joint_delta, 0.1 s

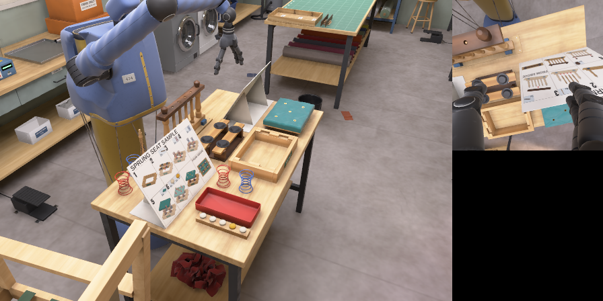R joints 129 -15 -88 95 -76 36 115, 446 383 1218, 0 0 -100, 0 100 0, 152, tips 0 -92 177, 15 90 178, -15 90 178. Torso joints 677. Base. Camera 1687 -983 1992, -55 60 -58, 74 68 0

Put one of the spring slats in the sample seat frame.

R500500500499500501500500t500501500i500499500m500499500
